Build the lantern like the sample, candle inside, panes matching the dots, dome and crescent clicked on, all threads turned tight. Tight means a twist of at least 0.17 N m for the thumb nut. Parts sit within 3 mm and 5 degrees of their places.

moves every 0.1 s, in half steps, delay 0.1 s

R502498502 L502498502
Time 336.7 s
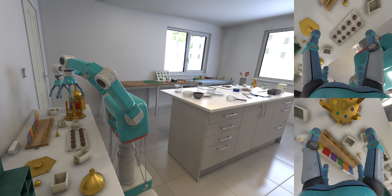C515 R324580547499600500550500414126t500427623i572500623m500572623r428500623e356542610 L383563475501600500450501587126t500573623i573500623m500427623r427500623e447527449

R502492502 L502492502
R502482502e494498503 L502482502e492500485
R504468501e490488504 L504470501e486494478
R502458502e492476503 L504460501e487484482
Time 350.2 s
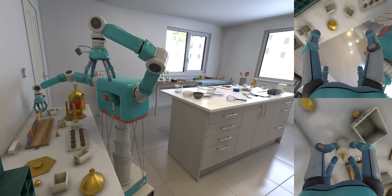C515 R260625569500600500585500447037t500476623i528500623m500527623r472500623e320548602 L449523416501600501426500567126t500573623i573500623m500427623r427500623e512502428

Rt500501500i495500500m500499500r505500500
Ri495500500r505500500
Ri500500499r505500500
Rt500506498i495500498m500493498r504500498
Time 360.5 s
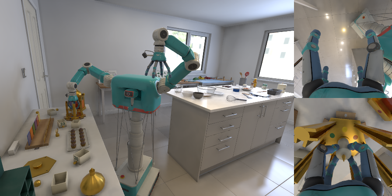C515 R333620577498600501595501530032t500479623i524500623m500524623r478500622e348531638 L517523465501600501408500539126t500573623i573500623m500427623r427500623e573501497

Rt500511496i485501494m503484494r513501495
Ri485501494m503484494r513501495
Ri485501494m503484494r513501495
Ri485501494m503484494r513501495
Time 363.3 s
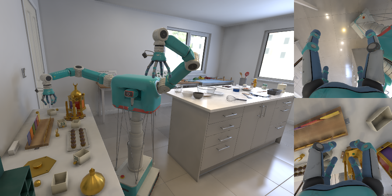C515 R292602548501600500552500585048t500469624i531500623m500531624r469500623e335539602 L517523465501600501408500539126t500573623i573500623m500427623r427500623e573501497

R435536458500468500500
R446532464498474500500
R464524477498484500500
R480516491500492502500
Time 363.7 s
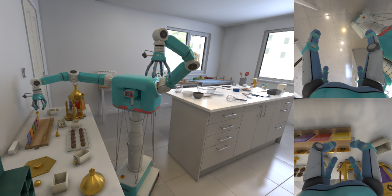C515 R279610538501600500532500595048t500469624i531500623m500531624r469500623e335550583 L517523465501600501408500539126t500573623i573500623m500427623r427500623e573501497

R491508497500496502500
R496504501
hold
hold
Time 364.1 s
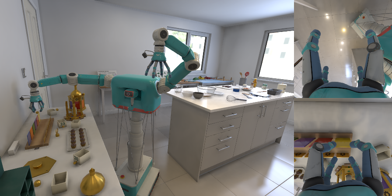C515 R277612537500600500529500596048t500469624i531500623m500531624r469500623e335552580 L517523465501600501408500539126t500573623i573500623m500427623r427500623e573501497

R500496502
hold
hold
hold
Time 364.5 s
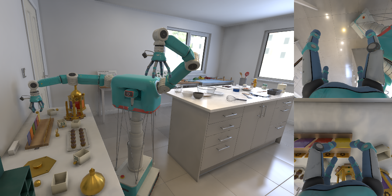C515 R277612537500600500529500596048t500469624i531500623m500531624r469500623e335552580 L517523465501600501408500539126t500573623i573500623m500427623r427500623e573501497

hold
R500506500t500506499i495500500m500494499r504500500
R502514500
R502526498t500506500i495500500m500494500r504500500
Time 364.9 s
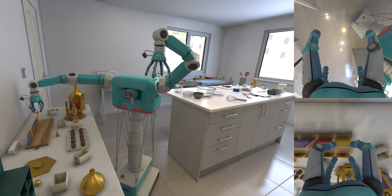C515 R277614537500600500529500596043t500472623i529500623m500528623r471500623e335552580 L517523465501600501408500539126t500573623i573500623m500427623r427500623e573501497

R502532498498498500500t500505500i495500500m500495500r504500500
R502530498t500505500i495500500m500495500r504500500
R500520500t500505500i495500500m500495500r504500500
R500508500t500505500i495500500m500495500r504500500
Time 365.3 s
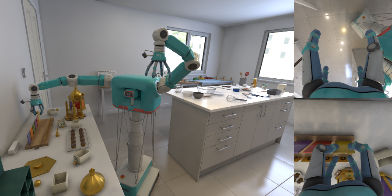C515 R277620536500600500529500596030t500478623i523500623m500522623r475500623e335556579 L517523465501600501408500539126t500573623i573500623m500427623r427500623e573501497

Rt500505500i495500500m500495500r504500500
Rt500505500i495500500m500495500r504500500
Rt500505500i494500500m500495500r505500500
Rt500505500i494500500m500495500r505500500
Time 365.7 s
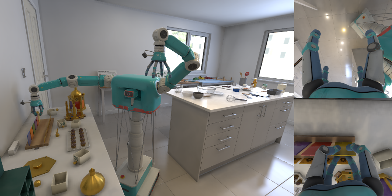C515 R277621536500600500529500596019t500484623i518500623m500517623r480500623e335556579 L517523465501600501408500539126t500573623i573500623m500427623r427500623e573501497

Rt500505500i494500500m500494500r505500500
Rt500505500i494500500m500494500r505500500
Rt500505500i494500500m500494500r505500500
Rt500505500i494500500m500494500r505500500
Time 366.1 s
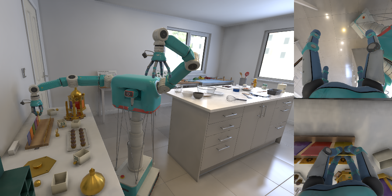C515 R277621536500600500529500596008t500490623i511500624m500511624r485500623e335556579 L517523465501600501408500539126t500573623i573500623m500427623r427500623e573501497

Rt500500499i494500499m500499499r505500500
Ri498500499r505500500
Rt500501499i497500499m500497498r502500500
Rt500509496i489500494m500487494r508500495
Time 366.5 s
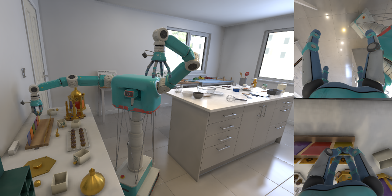C515 R277621536500600500529500596007t500490623i509500624m500511624r489500624e335556579 L517523465501600501408500539126t500573623i573500623m500427623r427500623e573501497

R502496502t500515493i480500488m500479489r516500490
R502484502t500518490i475500483m500474484r522500485
R503468504500502500500r520500486
R508446511500508500500
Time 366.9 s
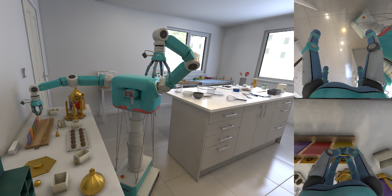C515 R278619536500600500529500596001t500493623i507500624m500508624r491500622e335554580 L517523465501600501408500539126t500573623i573500623m500427623r427500623e573501497

R515428518498516500500
R525422532498526498500
R535422545498534498500
R543426552496536499500
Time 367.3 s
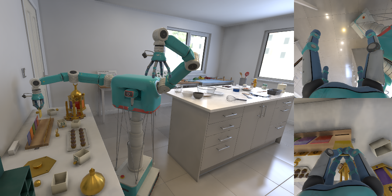C515 R282605542501600499543501590001t500493623i507500624m500508624r492500622e334543595 L517523465501600501408500539126t500573623i573500623m500427623r427500623e573501497

R549432555496536499500
R549436557496538499500
R549438557496538499500
R549438557498538498500
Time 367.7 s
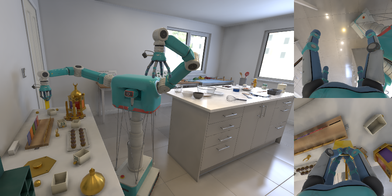C515 R291592552500600495564503577001t500493623i507500624m500508624r492500622e336536611 L517523465501600501408500539126t500573623i573500623m500427623r427500623e573501497

R550442559498538500500
R553450565496538501500
R557460568496536501500
R559474570498536500500e547498582
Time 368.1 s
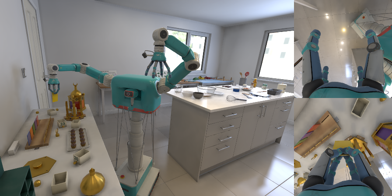C515 R303579568498600492585506552001t500493623i507500624m500508624r492500622e346530634 L517523465501600501408500539126t500573623i573500623m500427623r427500623e573501497

R559486570498536500500e551504579
R555498564496534501500e552504571
R549504557498528500500m501477484
R535504541498518498500m501477484
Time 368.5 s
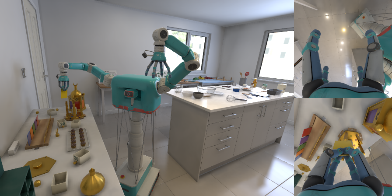C515 R316577582495599491596508528001t500493623i507500624m500508624r492500622e357531650 L517523465501600501408500539126t500573623i573500623m500427623r427500623e573501497

R520504525500510498500m501477484
R510502513m501477484r519499487
R505500505i476499483m501477484r519499487
Ri476499483m501477484r519499487
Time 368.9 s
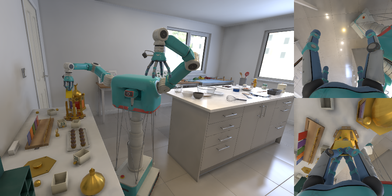C515 R320578587495599491597507521001t500493623i507500624m500508624r492500622e361531653 L517523465501600501408500539126t500573623i573500623m500427623r427500623e573501497

Ri476499483m502477484r519499487
Ri476499483m502477484r519499487
Ri476499483m502477484r519499487
Rt501516490i476499483m502477484r519499487
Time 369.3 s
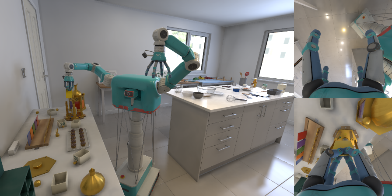C515 R320578587495599491597507522001t500493623i507500624m500508624r492500622e361531653 L517523465501600501408500539126t500573623i573500623m500427623r427500623e573501497

Rt501516490i476499483m502477484r519499487
Rt501516490i476499483m502477484r519499487
Rt501516490i476499483m502477484r519499487
Rt501516490i476499483m502477484r519499487
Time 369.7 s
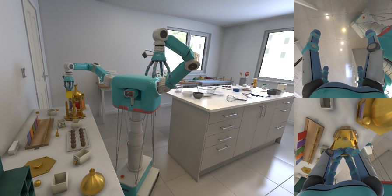C515 R320578587495599491597507522001t500493623i507500624m500508624r492500622e361531653 L517523465501600501408500539126t500573623i573500623m500427623r427500623e573501497

Rt501516490i476499483m502477484r519499487
R500498502t501516490i476499483m502477484r519499487
R500502502t501516490i476499483m502477484r519499487
R500508502500502502500t501516490i476499483m502477484r519499487
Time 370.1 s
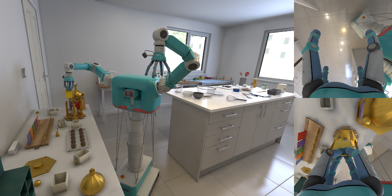C515 R320579587495599491597507522001t500493623i507500624m500508624r492500622e361531653 L517523465501600501408500539126t500573623i573500623m500427623r427500623e573501497

R500510500t501516490i476499483m502477484r519499487
R500508500t501516490i476499483m502477484r519499487
R502508500t501516490i476499483m502477484r519499487
R502510500500502500500t501516489i476499482m502477484r519499487
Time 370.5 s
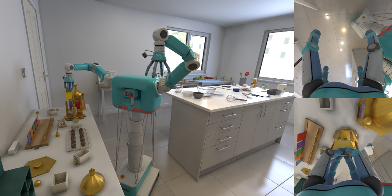C515 R320581587494599491598508521001t500493623i507500624m500508624r492500622e361530654 L517523465501600501408500539126t500573623i573500623m500427623r427500623e573501497

R502510500t501516489i476499482m503477484r519499487
R502508500t501516489i476499482m503477484r519499487
R502504500t501516490i476499483m503477484r519499487
R502502502t501516490i476499483m503477484r519499487
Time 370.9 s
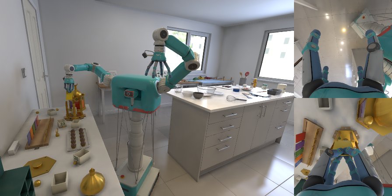C515 R320583587494599492598508520001t500493623i507500623m500508624r492500622e361530653 L517523465501600501408500539126t500573623i573500623m500427623r427500623e573501497

R504502501t501516490i476499483m503477484r519499487
R504502501t501516490i476499483m503477484r519499487
R503502504t501516490i476499483m503477484r519499487
R500502502502500498500t501516490i476499483m503477484r519499487
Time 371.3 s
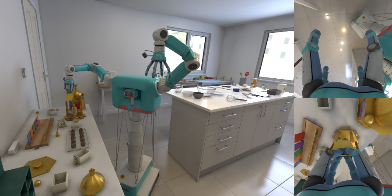C515 R321584587494599492598508520001t500493623i507500623m500508624r492500622e361530654 L517523465501600501408500539126t500573623i573500623m500427623r427500623e573501497

R498502500506500497500t501516490i476499483m503477484r519499487
R496502499508500497500t501516490i476499483m503477484r519499487
R495502497506500497500t501516490i476499483m503477484r519499487
R497504494505500495500t501516490i476499483m503477484r519499487
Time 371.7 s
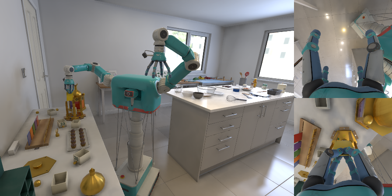C515 R320585587496600496598505520001t500493623i507500623m500508624r492500622e359530651 L517523465501600501408500539126t500573623i573500623m500427623r427500623e573501497

R497506494507500495500t501516490i476499483m503477485r519499488
R497506494507500495500t501516490i476499483m503477485r519499488
R497506494506500497500t501516490i476499483m503477485r519499488
R498506498t501516490i476499483m503477484r519499487
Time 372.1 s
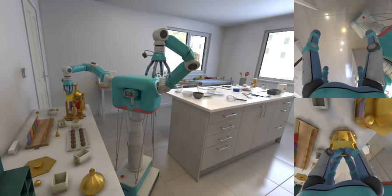C515 R320587585500600500598500520001t500493623i507500623m500508624r491500622e356529648 L517523465501600501408500539126t500573623i573500623m500427623r427500623e573501497

Rt501516490i476499483m503477484r519499487
Rt501516490i476499483m503477484r519499487
Rt501516490i476499483m503477485r519498488
Rt501516490i476499483m503477485r519498488
R500500500t501516490i476499483m503477485r519498488
R500512500t501516490i476499483m503477485r519498488
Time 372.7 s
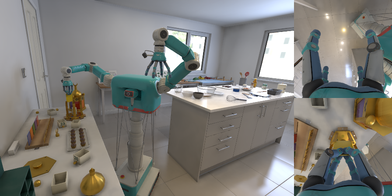C515 R319588585500600501598500520001t500493623i507500623m500508624r491500622e356529648 L517523465501600501408500539126t500573623i573500623m500427623r427500623e573501497

R502528502t501516490i476499482m503477484r519498487
R502552502t501516490i476498482m503477484r519498487e495504497
R500572502t501516490i476498483m503477485r519498488e491508493
R500578500t501516490i476498483m504477485r518498488
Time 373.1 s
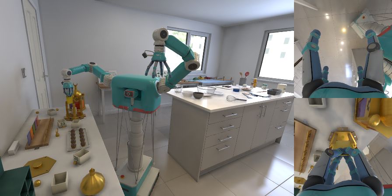C515 R320597585500600501598500520001t500493623i507500623m500508624r491500622e354530647 L517523465501600501408500539126t500573623i573500623m500427623r427500623e573501497

R500574500t501516490i476498483m504477485r518498488
R502556502t501516490i476498483m504477485r518498488
R502534502t501516490i476498483m504477485r518498488
R500520502t501516490i476498483m504477485r518498488
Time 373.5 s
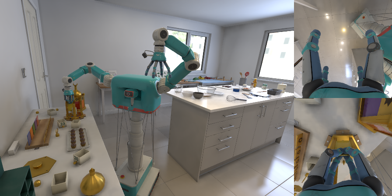C515 R320612585500600501598500520001t500493623i507500623m500508624r491500622e352530643 L517523465501600501408500539126t500573623i573500623m500427623r427500623e573501497

R500514502t501516490i476498483m504477485r518498488
R500510500t501516490i476498483m504477485r518498488
R500508500t501516490i476498483m504477485r518498488
R500510500t501516490i476498483m504477485r518498488
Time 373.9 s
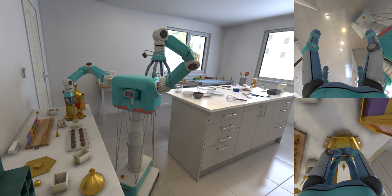C515 R320615585500600501598500520001t500493623i507500623m500508624r491500622e351530642 L517523465501600501408500539126t500573623i573500623m500427623r427500623e573501497

R500510502t501516490i476498483m504477485r518498488
R500504502t501516490i476498483m504477485r518498488
Rt501516490i476498483m504477485r518498488
Rt501516490i476498483m504477485r518498488
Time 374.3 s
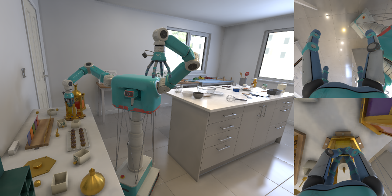C515 R320617585500600501598500520002t500493623i507500624m500508624r491500623e351531642 L517523465501600501408500539126t500573623i573500623m500427623r427500623e573501497

Rt501516490i476498483m504477485r518498488
Rt501512493i481499488m502482489r514499491
Rt500504498i493499497m501494497r505499498
R500498502t500499500i501500500m500501500r499500500
Rt500498500i502500500m500502500r498500500
R502496500t500497499i503500499m500503499r497500499
R502486500t500496499i504500499m500504499r496500499
R500472500t500487500i513500499m500513499r487500500
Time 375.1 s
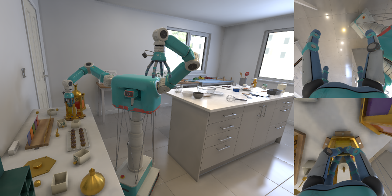C515 R320616585500600501598500520009t500489623i511500623m500512623r488500622e351530642 L517523465501600501408500539126t500573623i573500623m500427623r427500623e573501497

R500454502t500485500i517500499m500516499r484500500
R500436500t500489500i513500500m500511500r489500501e513502518
R502418498i506500500r495500501e513504518
R507410493
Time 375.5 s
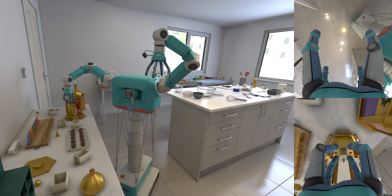C515 R320605585500600501598500520035t500476623i524500623m500524623r475500623e353530645 L517523465501600501408500539126t500573623i573500623m500427623r427500623e573501497

R523416476
R540432457r501500500
R554464441
R561492434
